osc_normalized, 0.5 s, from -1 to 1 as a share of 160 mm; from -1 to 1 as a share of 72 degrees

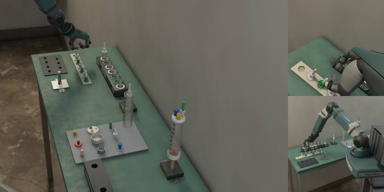R 481 -458 86, 16 7 -98, 46 -89 1, 6, tips 18 31 107, 18 62 108, 7 43 74. Base. Camera -1209 -820 980, 83 2 -56, 6 -100 6

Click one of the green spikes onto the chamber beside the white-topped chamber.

[-0.003, 0.040, -0.112, 0.006, 0.002, 0.004, 0.86, 0.000, 0.000, 0.000, 0.000, 0.000, 0.000, 0.000, 0.000, 0.000, 0.000, 0.000, 0.000]
